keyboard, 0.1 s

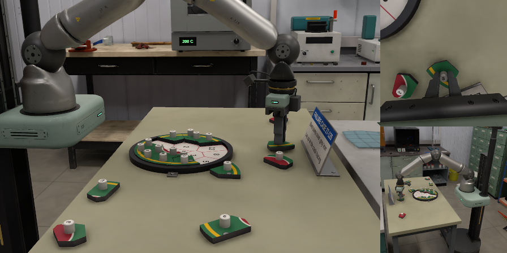R 223 324 987, 0 100 0, 47 0 88, 16. Base. Camera 354, -1 28 96, 100 2 0

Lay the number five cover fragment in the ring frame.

> a6 r13 s3 q2 x16
